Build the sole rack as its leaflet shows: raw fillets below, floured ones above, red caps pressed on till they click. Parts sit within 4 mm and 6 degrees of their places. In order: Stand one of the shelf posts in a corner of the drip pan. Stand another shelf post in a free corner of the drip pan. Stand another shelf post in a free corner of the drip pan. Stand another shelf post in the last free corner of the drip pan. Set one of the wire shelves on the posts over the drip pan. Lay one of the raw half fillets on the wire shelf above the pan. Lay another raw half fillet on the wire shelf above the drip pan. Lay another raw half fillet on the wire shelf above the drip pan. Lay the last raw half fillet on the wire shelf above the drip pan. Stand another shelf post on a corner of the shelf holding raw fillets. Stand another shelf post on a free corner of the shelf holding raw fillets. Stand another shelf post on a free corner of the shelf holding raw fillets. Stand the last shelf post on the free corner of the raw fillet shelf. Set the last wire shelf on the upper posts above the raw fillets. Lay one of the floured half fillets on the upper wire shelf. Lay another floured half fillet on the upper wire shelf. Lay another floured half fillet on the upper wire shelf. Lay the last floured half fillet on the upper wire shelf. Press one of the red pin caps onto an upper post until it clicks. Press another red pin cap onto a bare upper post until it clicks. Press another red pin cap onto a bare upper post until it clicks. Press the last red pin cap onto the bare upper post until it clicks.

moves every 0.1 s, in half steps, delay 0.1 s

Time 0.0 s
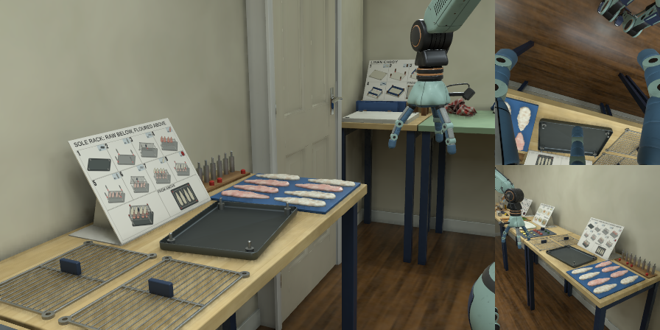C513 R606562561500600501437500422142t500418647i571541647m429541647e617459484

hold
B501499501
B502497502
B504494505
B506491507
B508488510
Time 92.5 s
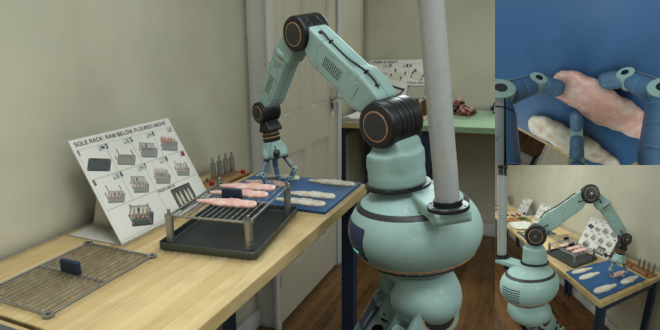C513 R525619687515599492412517544048t500475633i531517637m468517636e544493639

R502508500
R502504500
R502488498
R499468492
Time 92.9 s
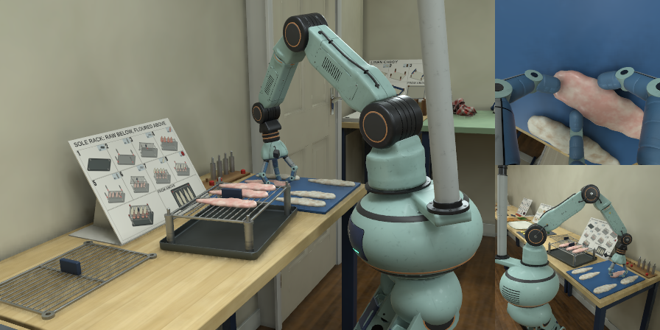C513 R525619687516598492412518544050t500470634i531516636m469516636e544493639

R489448459i493498498m507498498
R479442419t500501500i492498498
R471444396500498500500t500502499i492497497m508497497
R469452388500496500500i491497497m509497497
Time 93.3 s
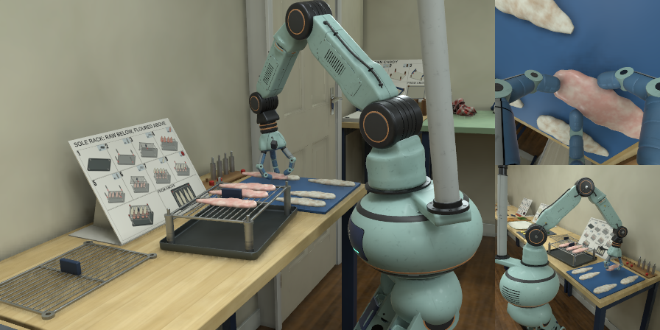C513 R522608675515599492412517544049t500470635i530515636m469515636e545485630

R466454384
R468456384498498500500
R468456384498498500500
R466458382498496500500
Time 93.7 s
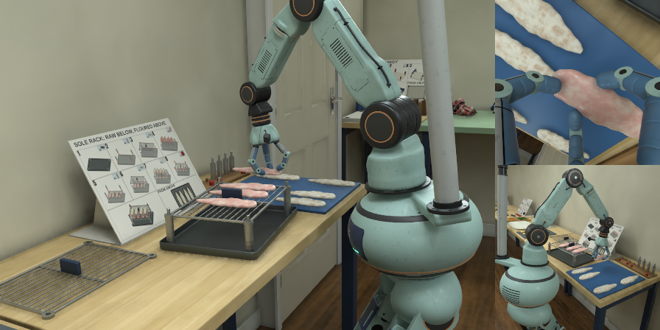C513 R515598650515599493411517542048t500471634i531514636m470514636e547474612

R466458382
R468460380498498498500
R466466380498498498500
R466470380498496500500
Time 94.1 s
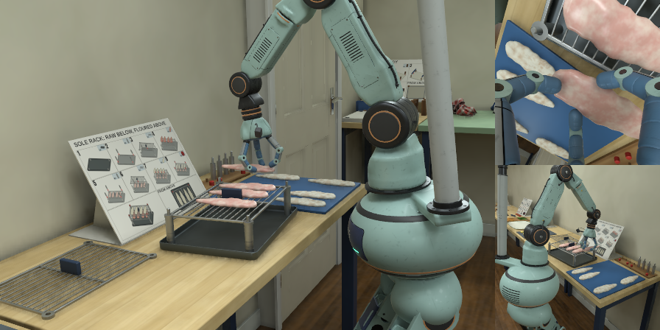C513 R507589625516598494410517541048t500471634i531514636m470514636e551467597

R466474378
R466480378498498500500
R464488376496498500500
R464496376496496500500
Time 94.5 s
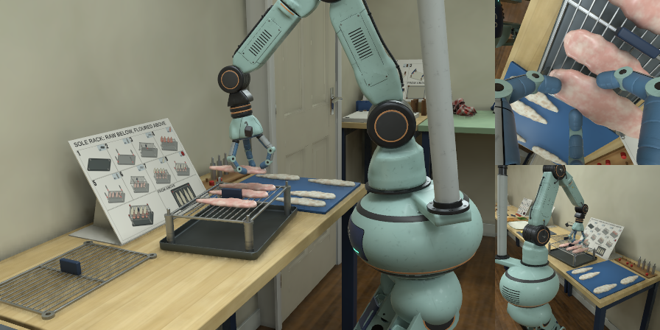C513 R500584598516599494409517539048t500471634i530514636m470514636e554465587

R464504376
R464510378498498500500
R464518382498498500500
R467526390498496500500
